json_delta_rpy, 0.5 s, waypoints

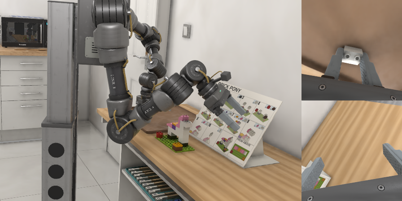R 502 -346 252, 75 -22 -63, -42 -89 -19, 110. L 254 346 21, 0 0 -100, 63 -77 0, 31. Base. Camera 112 -1443 566, 9 97 -24, 99 -7 7

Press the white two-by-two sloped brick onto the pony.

{"right": {"position": {"x": -0.1, "y": -0.1, "z": 0.0}}, "left": {"position": {"x": 0.7, "y": -1.9, "z": 25.8}, "rotation": {"roll": 0.0, "pitch": 0.0, "yaw": 0.5}, "grip": 0.00}}
